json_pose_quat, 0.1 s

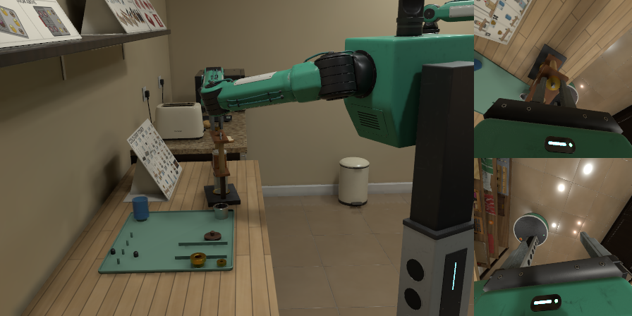R 373 -446 1349, 0 0 -100, 0 -100 0, 110. L 744 321 1136, -1 -1 -100, 7 -100 0, 27. Camera -974 1066 1555, 86 -42 -29, -44 -90 -3
{"right": {"position": [0.373, -0.446, 1.349], "rotation": [0.001, -1.000, 0.000, 0.001], "gripper": 0.110}, "left": {"position": [0.744, 0.321, 1.136], "rotation": [0.002, 0.999, 0.033, -0.004], "gripper": 0.027}}

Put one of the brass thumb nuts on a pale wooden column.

{"right": {"position": [0.374, -0.446, 1.349], "rotation": [0.001, -1.000, 0.001, 0.001]}, "left": {"position": [0.746, 0.323, 1.135], "rotation": [0.001, 0.978, -0.210, 0.001], "gripper": 0.017}}
